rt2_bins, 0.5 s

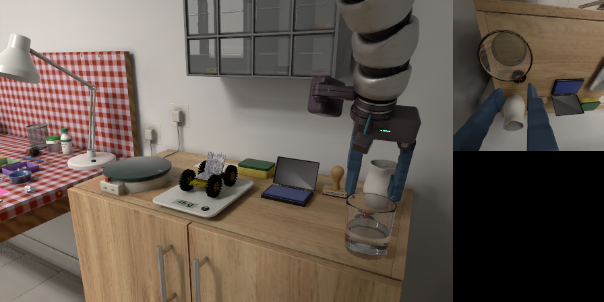R 696 -346 77, 34 13 -93, -21 98 6, 60. Camera 38 -436 343, 83 49 -29, 50 -86 -2

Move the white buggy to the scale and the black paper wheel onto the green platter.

0 128 131 112 126 128 128 124
